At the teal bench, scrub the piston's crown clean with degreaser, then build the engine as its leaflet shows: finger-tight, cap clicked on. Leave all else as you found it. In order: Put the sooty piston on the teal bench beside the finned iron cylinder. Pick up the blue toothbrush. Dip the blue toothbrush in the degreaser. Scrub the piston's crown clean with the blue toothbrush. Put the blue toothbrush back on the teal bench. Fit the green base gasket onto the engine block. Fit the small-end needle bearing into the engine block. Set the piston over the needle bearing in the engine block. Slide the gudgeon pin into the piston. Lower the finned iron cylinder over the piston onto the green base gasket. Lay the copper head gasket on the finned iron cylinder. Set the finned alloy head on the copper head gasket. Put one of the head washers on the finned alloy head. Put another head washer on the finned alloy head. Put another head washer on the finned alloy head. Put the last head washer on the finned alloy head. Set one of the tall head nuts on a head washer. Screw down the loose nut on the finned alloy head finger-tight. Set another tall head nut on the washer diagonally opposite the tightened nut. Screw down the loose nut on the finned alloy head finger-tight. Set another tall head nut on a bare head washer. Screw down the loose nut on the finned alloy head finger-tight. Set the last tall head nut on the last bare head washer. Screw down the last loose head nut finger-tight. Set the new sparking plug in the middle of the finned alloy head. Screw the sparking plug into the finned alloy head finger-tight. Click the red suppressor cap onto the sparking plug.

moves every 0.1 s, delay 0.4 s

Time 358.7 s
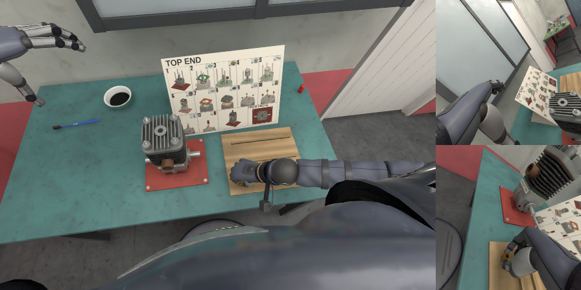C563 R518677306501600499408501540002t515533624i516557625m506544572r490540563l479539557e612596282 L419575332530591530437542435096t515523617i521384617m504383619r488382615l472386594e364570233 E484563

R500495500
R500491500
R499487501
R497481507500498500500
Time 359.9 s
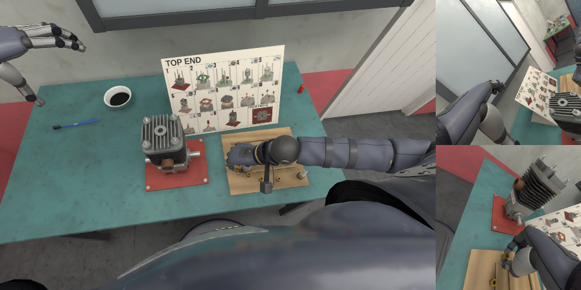C563 R514661315501600500405501531002t515534624i516558625m506544566r490541559l478540554e612590293 L419575332529591530437542435096t515523617i521384617m504383619r488382615l472386594e364570234 E484563

R471457521499489500500
R468456517500489500500
R467455515500489500500
R466456514500489500500
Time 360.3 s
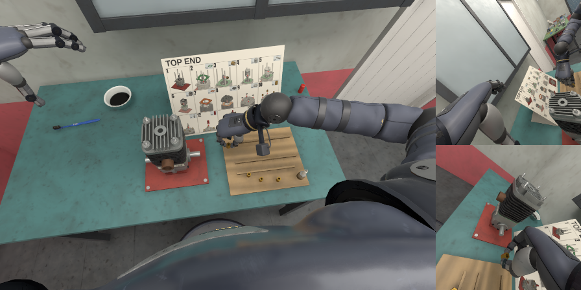C563 R506644330501600500401501515002t515534624i516558625m506544566r490541559l478540554e605585307 L419575332529591530437542435096t515523617i521384617m504383619r488382615l472386594e364570233 E484563

R466457513500489501500
R465460511500490501500
R463465507500490500500
R458477500500489500500e455488519
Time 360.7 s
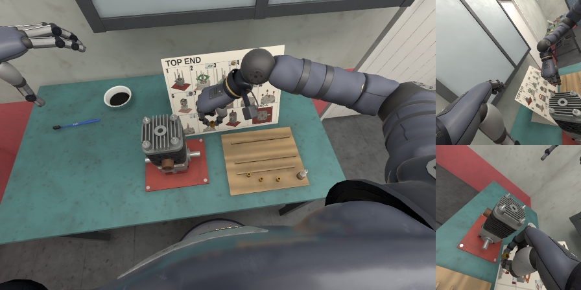C563 R492625338501600500400501498002t515534624i516558625m506544566r490541559l478540554e592582320 L419575332529591530437542435096t515523617i521384617m504383619r488382615l472386594e364570233 E484563

R454488493500489500500
R451499486500489500500
R450506482501490500500
R458511484501492500500
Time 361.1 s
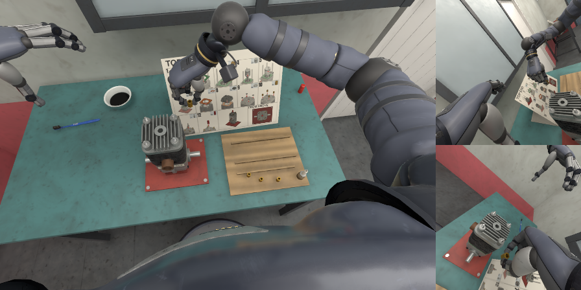C563 R477608343500600500402500483002t515534624i516558625m506544566r490541559l478540554e575577331 L419575332529591530437542435096t515523617i521384617m504383619r488382615l472386594e364570233 E484563

R470512488500494501500
R485512494500496501500
R496509498
R501505500
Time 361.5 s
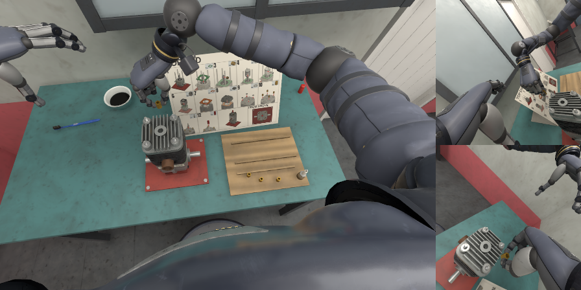C563 R457606338501600500406501467002t515534624i516558625m506544566r490541559l478540554e553576335 L419575332529591530437542435096t515523617i521384617m504383619r488382615l472386594e364570233 E484563

R501502500
hold
hold
hold
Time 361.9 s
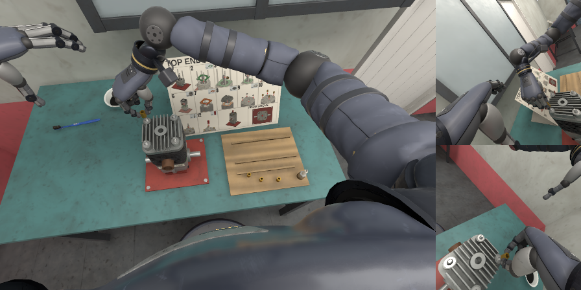C563 R448611334501600500408501461002t515534624i516558625m506544566r490541559l478540554e545578334 L419575332530591530437542435096t515523617i521384617m504383619r488382615l472386594e364570233 E484563

hold
hold
hold
R500501500
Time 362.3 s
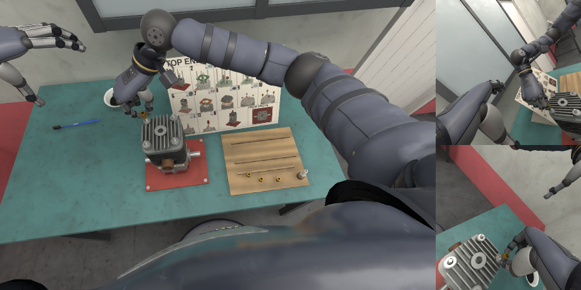C563 R448612334500600500408500461002t515534624i516558625m506544566r490541559l478540554e545578334 L419575332530591530437542435096t515523617i521384617m504383619r488382615l472386594e364570233 E484563

R500502501500500499500
R499502501
R499502500501500499500
R500503500
R500503500500500499500
R500503500
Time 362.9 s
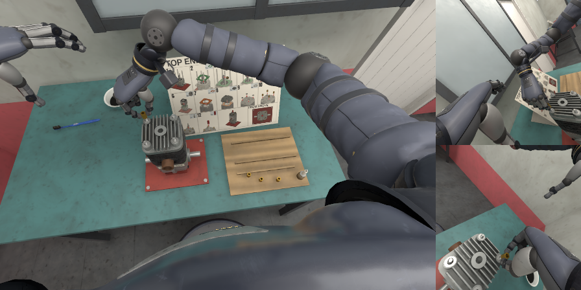C563 R448612335501600500408501461002t515534624i516558625m506544566r490541559l478540554e545578334 L419575332530591530437542435096t515523617i521384617m504383619r488382615l472386594e364570233 E484563

R500503500
R500504500
R500503500
R500502499
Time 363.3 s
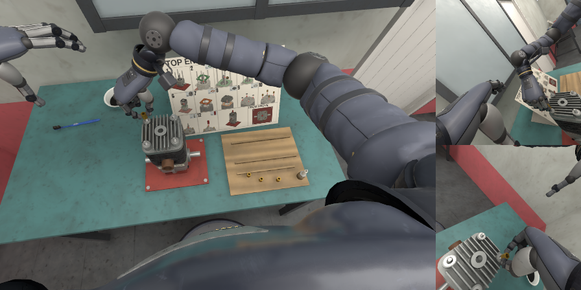C563 R448613335502600501408502461002t515534624i516558625m506544566r490541559l478540554e544578334 L419575332530591530437542435096t515523617i521384617m504383619r488382615l472386594e364570233 E484563

hold
hold
R500500500
hold
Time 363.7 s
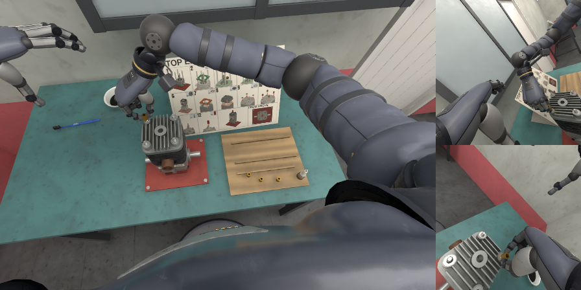C563 R448615335503600501408503461002t515534624i516558625m506544566r490541559l478540554e544579333 L419575332530591530437542435096t515523617i521384617m504383619r488382615l472386594e364570233 E484563

hold
Rt500503499i500498500
Rt500501500i500500501
Rt500498500i500501500
Rt500497500i500503499
Rt500497500
hold
Ri499503500m500500502r500500502l500500502
Rr500500504l500500503
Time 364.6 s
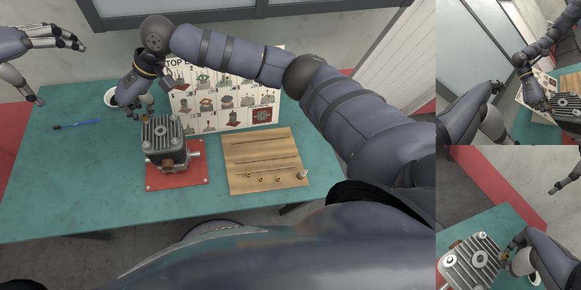C563 R448615335502600501408503461004t515532624i516559626m506544566r490541559l478540554e544579333 L419575332530591530437542435096t515523617i521384617m504383619r488382615l472386594e364570233 E484563

R504499500500500501500m500500502
R510498501499500502500m500500502r500500503
R511498504499500503500m500500502r500500502l500500502
R505499507m500500502r500500502
R502500508m500500502l501500501
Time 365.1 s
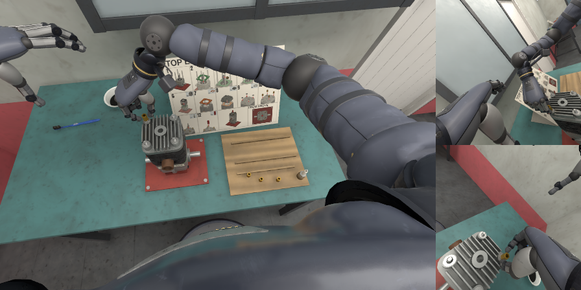C563 R448615335502600501408503461008t515530624i515563625m507544568r490541561l478540556e544579333 L419575332530591530437542435096t515523617i521384617m504383619r488382615l472386594e364570233 E484563

R501500509i501494500m500500502r500499501l501499501
R503500510i501493499m500500502
R504500509i501491499m500500502
R496500502i501491498m500500502
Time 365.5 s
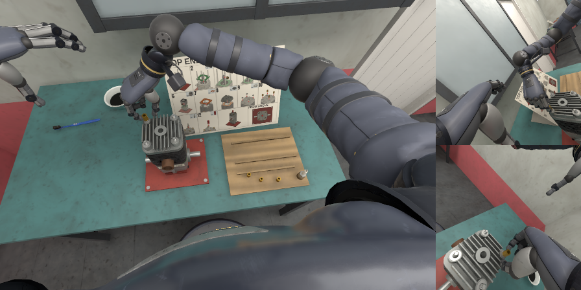C563 R451614336499600500408499461011t515530624i515569626m507544570r490541565l478540558e548580333 L419575332530591530437542435096t515523617i521384617m504383619r488382615l472386594e364570234 E484563

R481500490i501492498
R478500484e482497500
R489499487i500501500
R501500492i499504501
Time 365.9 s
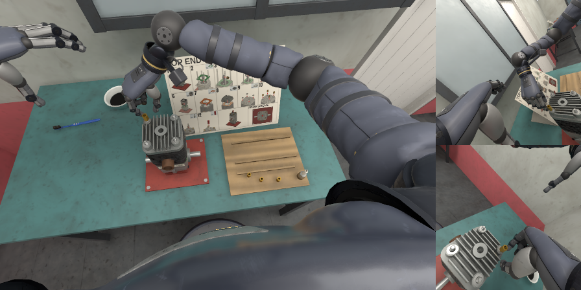C563 R451614339499600500408499461011t515530624i515567626m507543572r490540566l479539559e548580333 L419576332530591530437542435096t515523617i521384617m504383619r488382615l472386594e364570233 E484563

R504500492t503505499
R503500490t505506499
R500500489
R497500489t506508499
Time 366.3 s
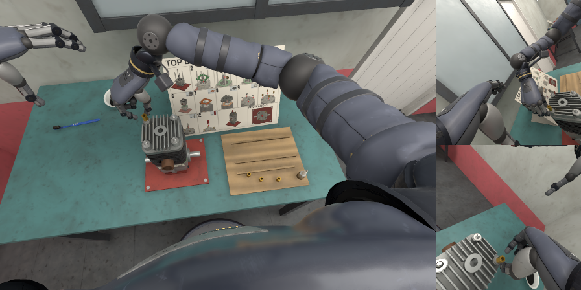C563 R445614335500600500408500461011t512526625i516560624m507543574r490540566l479539559e543579333 L419575332530591530437542435096t515523617i521384617m504383619r488382615l472386594e365570234 E484563

R495500491t505510498
R504500499t502510498
R520500511t500505499
R524500516t498498500
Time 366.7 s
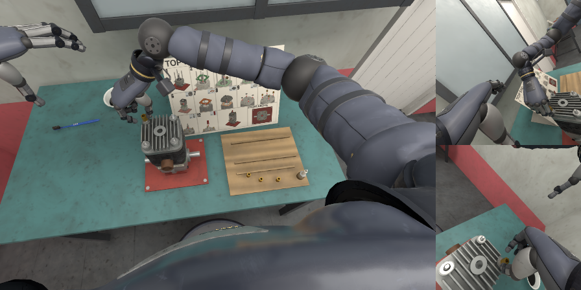C563 R446614332500600500408500461014t513524625i515563625m507544574r490540566l479539559e544579333 L419575332529591530437542435096t515523617i521384617m504383619r488382615l472386594e364570233 E484563

R512500512t497496501
R500500507
R496501509
R498501510t499499500i500494499
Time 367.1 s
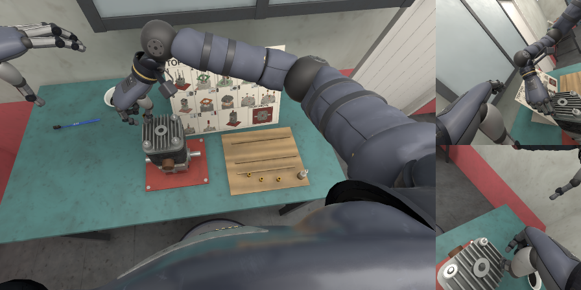C563 R449615332500600500408500461004t518534623i515563625m507544574r490540566l479539559e548580333 L420575332530591530437542435096t515523617i521384617m504383619r488382615l472386594e365570234 E484563

R502500510i501493499
R504500509
R505500508i501492498
R496500501i501491498
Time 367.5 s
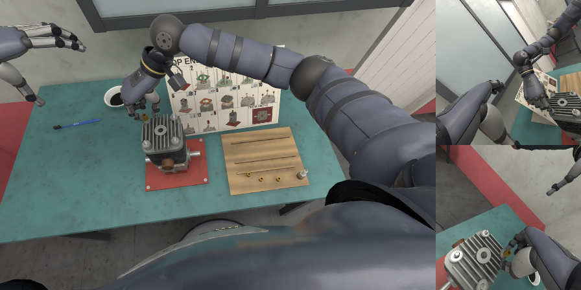C563 R451614336499600500408499461010t515531624i515568626m507544574r490540566l479539559e549580334 L419575332530591530437542435096t515523617i521384617m504383619r488382615l472386594e364570234 E484563

R480500489i501492498
R477500483
R489500487i500501500
R501500492t501501500i499504501
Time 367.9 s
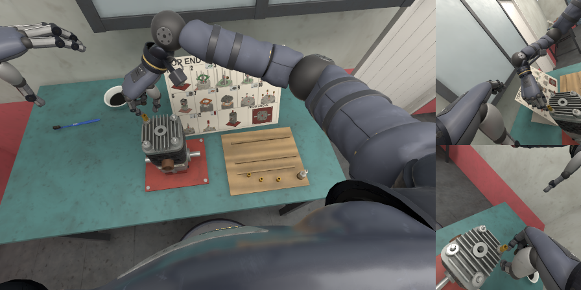C563 R451615339499600500408499461010t515530624i515566626m507544574r490540566l479539559e548579333 L419575332530591530437542435096t515523617i521384617m504383619r488382615l472386594e364570233 E484563

R504500492t503504500i499504501
R503500490t505505500
R500500489t507506499i500502500
R497500490t507508499
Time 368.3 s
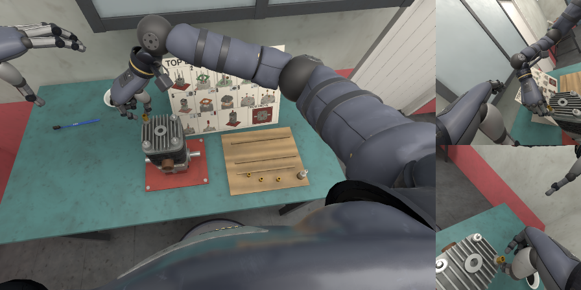C563 R445615335500600500408500461010t512526625i516559624m507544574r490540566l479539559e543579333 L419575332530591530437542435096t515523617i521384617m504383619r488382615l472386594e365570234 E484563

R496500491t505510498
R504500499t502509498
R520500511t499503499
R524500516t497498500e521496503
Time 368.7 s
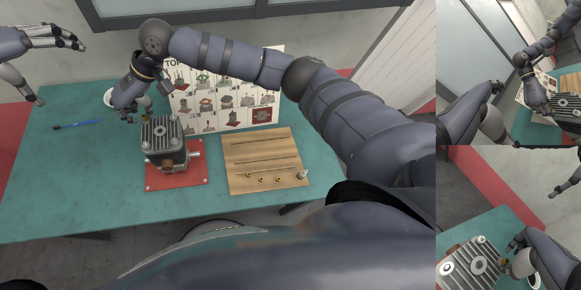C563 R446615332500600500408500461014t513524625i515563625m507544574r490540566l479539559e544580332 L419575332529591530437542435096t515523617i521384617m504383619r488382615l472386594e364570233 E484563

R512500512t497496501
R500500507
R496501509i500495500
R498501510i500494499
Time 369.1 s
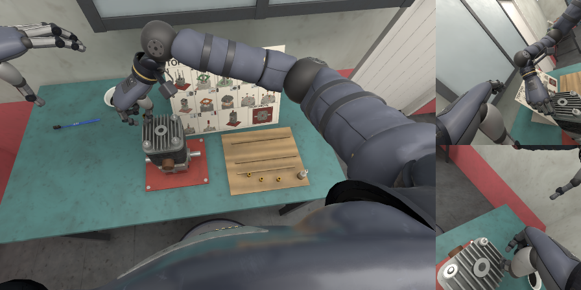C563 R449615332500600500408500461005t518534623i515564625m507544574r490540566l479539559e547581333 L420575332530591530437542435096t515523617i521384617m504383619r488382615l472386594e365570234 E484563

R501500510i500493499
R504500509i500492498
R504500508i500491498
R496500501i501491498
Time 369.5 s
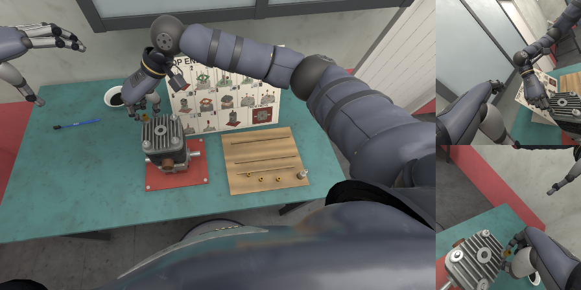C563 R451615336499600500408499461011t516530624i515569626m507544574r490540566l479539559e549579334 L419575332530591530437542435096t515523617i521384617m504383619r488382615l472386594e364570234 E484563

R480500489i501492499
R477500484
R489500487i500501500
R501500492i499504501
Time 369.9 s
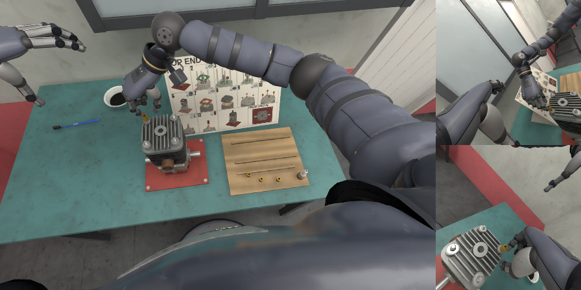C563 R451615339499600500408499461010t515530624i515566626m507543574r490540566l479539559e548579333 L419575332530591530437542435096t515523617i521384617m504383619r488382615l472386594e364570233 E484563

R504500491i499505501
R503500490t504505499
R499500489t506506499
R497500490t506508499
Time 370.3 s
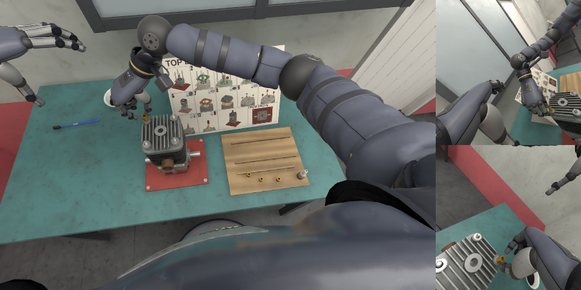C563 R445615335500600500408500461010t513526625i516559625m507543574r490540566l479539559e543579333 L419575332530591530437542435096t515523617i521384617m504383619r488382615l472386594e365570234 E484563

R495500491500500500500t505510499
R504500499
R520500510t499505499
R524500516t498498500
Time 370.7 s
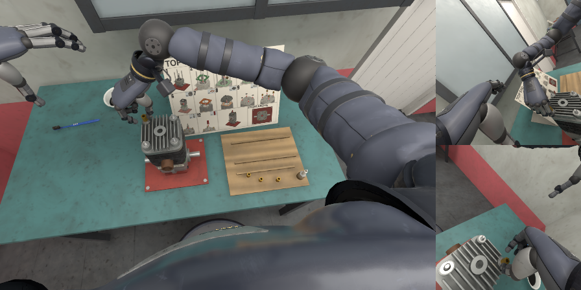C563 R446615332500600500408500461014t513524625i515563626m507544574r490540566l479539559e544580333 L419575332529591530437542435096t515523617i521384617m504383619r488382615l472386594e364570233 E484563

R512500512t497496501
R500500508
R496500509t499498500
R498501510i501494498
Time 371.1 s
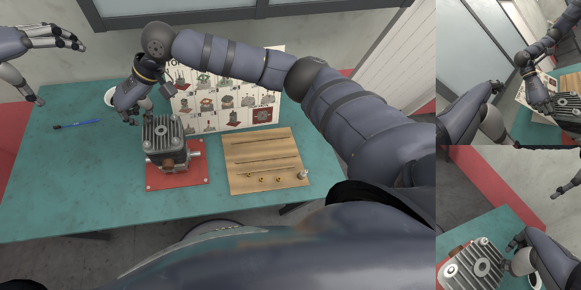C563 R449615332500600500408500461005t518534624i515563626m507544574r490540566l479539559e548580333 L420575332530591530437542435096t515523617i521384617m504383619r488382615l472386594e365570234 E484563

R501501510i501493498
R504500510i501492498
R505500508
R496500500i501491498
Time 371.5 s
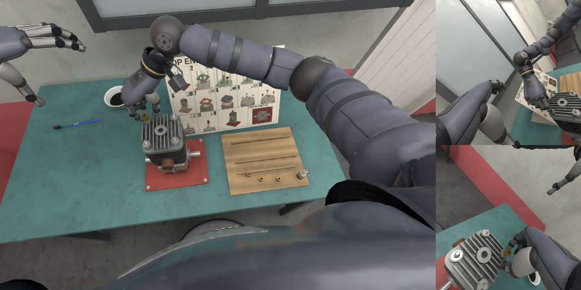C563 R451615336499600500408499461011t515530625i515568627m507544574r490540566l479539559e549580334 L419575332530591530437542435096t515523617i521384617m504383619r488382615l472386594e364570234 E484563

R480500489i501493498
R476499485
R485499490i500500501
Ri499504502
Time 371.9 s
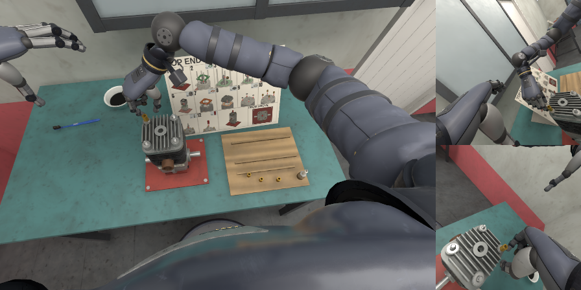C563 R451615339499600500408500461010t515530624i515566625m507544574r490540566l479539559e548579333 L419575332530591530437542435096t515523617i521384617m504383619r488382615l472386594e364570233 E484563

Ri499504501
Rt502505499
R501500497t502505499i500502500
R503500495t502506499
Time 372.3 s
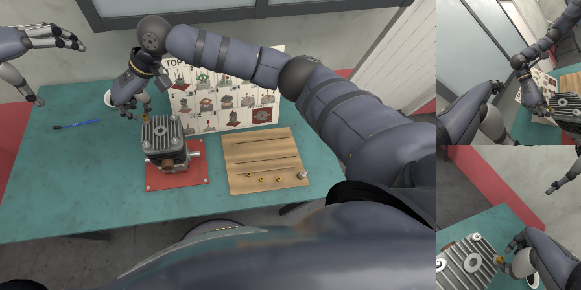C563 R444615336500600500408500461010t514526625i516559624m507544574r490540566l479539559e542579333 L419575332530591530437542435096t515523617i521384617m504383619r488382615l472386594e365570234 E484563

R504500493
R504500491t505506499e505499501
R502500490
R500500489t509507499
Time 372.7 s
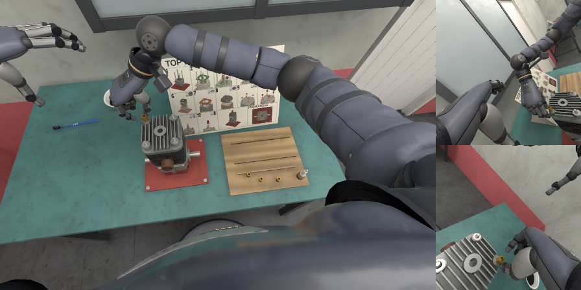C563 R444615335500600500408500461011t513527625i515563625m507544574r490540566l479539559e542580333 L419575332529591530437542435096t515523617i521384617m504383619r488382615l472386594e364570233 E484563

R497500488t510508499
R495499489t509511499
R503499498t504511498
R520500511t498501500
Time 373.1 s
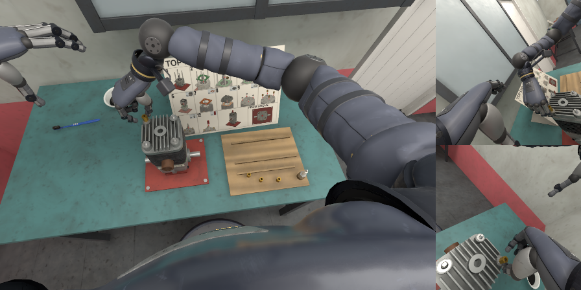C563 R446615333500600500408500461012t510526624i515564625m507544574r490540566l479539559e544579332 L419575332530591530437542435096t515523617i521384617m504383619r488382615l472386594e364570233 E484563

R524501516t496496500
R512500512t496495501
R500500507t497496501
R496501509i500495499
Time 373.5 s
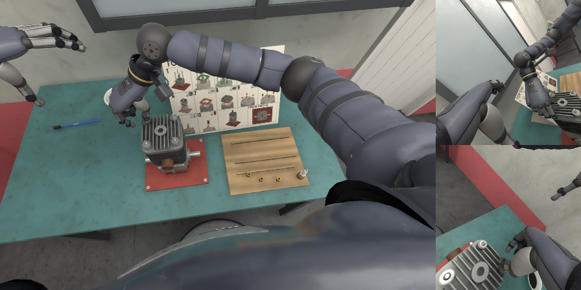C563 R446615330500600500408500461004t520535624i515564625m507544574r490540566l479539559e545580333 L419575332530591530437542435096t515523617i521384617m504383619r488382615l472386594e365570234 E484563

R498501510i500494499
R502500510i500493499
R504500510i500492499
R505500508
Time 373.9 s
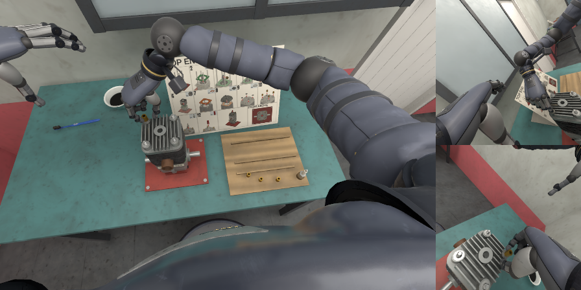C563 R451615335499600500408499461010t516530624i515568626m507544574r490540566l479539559e548580333 L419575332529591530437542435096t515523617i521384617m504383619r488382615l472386594e364570234 E484563

R496500500i501491498
R480500489i501493498
R477500484
R489500487i499500500
